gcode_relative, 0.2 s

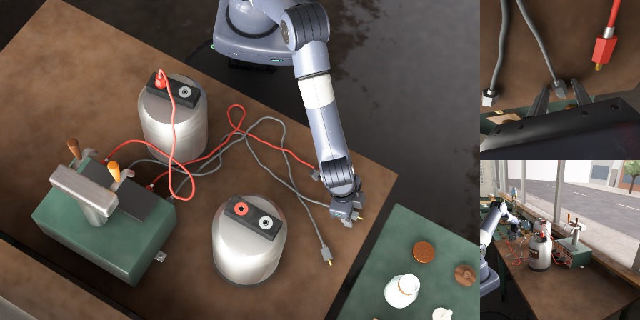R 616 338 15, 8 33 -94, -97 23 0, 46. Camera 1224 89 1590, -41 -3 -91, -15 99 3

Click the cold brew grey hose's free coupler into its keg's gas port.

G91 G1 X-0.3 Y0.2 Z0.0 A0.0 B-0.2 C0.0 S6.2
